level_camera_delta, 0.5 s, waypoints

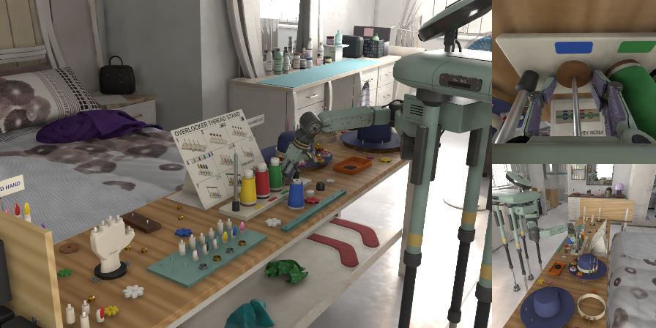R 154 743 2029, -34 92 19, -58 -5 -81, 63. Base. Camera 786, 0 32 95, 100 0 0

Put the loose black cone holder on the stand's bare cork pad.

R517463491496500493484 B500500500
